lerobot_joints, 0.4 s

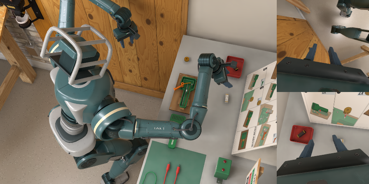R joints 86 41 -68 86 -125 97 66, 612 -290 89, 47 -26 -85, -48 -88 0, 63. L joints 139 43 -120 124 -57 78 154, 338 161 89, -2 0 -100, -100 6 2, 40. Torso joints 253. Base. Camera -85 -829 1532, 19 44 -88, 84 -54 -8
{"right_j1.pos": 86.3, "right_j2.pos": 41.2, "right_j3.pos": -68.5, "right_j4.pos": 86.3, "right_j5.pos": -125.1, "right_j6.pos": 96.9, "right_j7.pos": 65.7, "right_grip.pos": 57, "left_j1.pos": 138.9, "left_j2.pos": 42.9, "left_j3.pos": -120.5, "left_j4.pos": 123.7, "left_j5.pos": -56.8, "left_j6.pos": 78.0, "left_j7.pos": 154.2, "left_grip.pos": 37, "t1.pos": 252.7, "forward.pos": 0.0, "left.pos": 0.0, "turn_left.pos": 0.0}

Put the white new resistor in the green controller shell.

{"right_j1.pos": 84.5, "right_j2.pos": 47.5, "right_j3.pos": -67.9, "right_j4.pos": 95.1, "right_j5.pos": -126.2, "right_j6.pos": 104.1, "right_j7.pos": 78.4, "right_grip.pos": 57, "left_j1.pos": 138.9, "left_j2.pos": 42.8, "left_j3.pos": -120.5, "left_j4.pos": 123.7, "left_j5.pos": -56.8, "left_j6.pos": 78.0, "left_j7.pos": 154.3, "left_grip.pos": 37, "t1.pos": 252.6, "forward.pos": 0.0, "left.pos": 0.0, "turn_left.pos": 0.0}
